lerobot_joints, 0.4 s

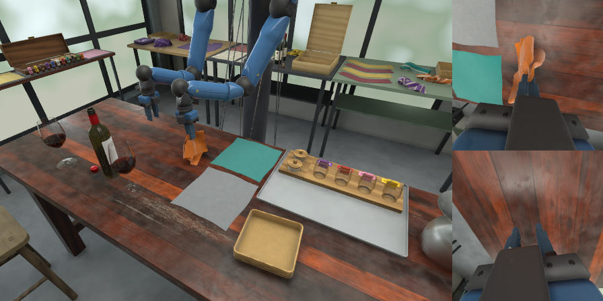R joints 2 15 98 0 -113 -97, 517 -232 112, 0 0 -100, 100 9 0, 34. L joints -24 24 83 -9 -111 22, 532 48 106, 0 16 -99, 2 -99 -16, 3. Torso joints 721. Base. Camera 1207 756 724, -64 -49 -59, -60 80 -1
{"right_j1.pos": 2.1, "right_j2.pos": 15.2, "right_j3.pos": 98.0, "right_j4.pos": 0.0, "right_j5.pos": -113.1, "right_j6.pos": -97.1, "right_grip.pos": 37, "left_j1.pos": -24.2, "left_j2.pos": 23.8, "left_j3.pos": 83.4, "left_j4.pos": -8.9, "left_j5.pos": -110.6, "left_j6.pos": 22.4, "left_grip.pos": 3, "t1.pos": 721.1, "forward.pos": 0.0, "left.pos": 0.0, "turn_left.pos": 0.0}

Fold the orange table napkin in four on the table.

{"right_j1.pos": 2.1, "right_j2.pos": 15.2, "right_j3.pos": 98.0, "right_j4.pos": 0.0, "right_j5.pos": -113.1, "right_j6.pos": -97.1, "right_grip.pos": 37, "left_j1.pos": -28.5, "left_j2.pos": 25.2, "left_j3.pos": 76.3, "left_j4.pos": -12.5, "left_j5.pos": -107.6, "left_j6.pos": 26.4, "left_grip.pos": 0, "t1.pos": 721.1, "forward.pos": 0.0, "left.pos": 0.0, "turn_left.pos": 0.0}
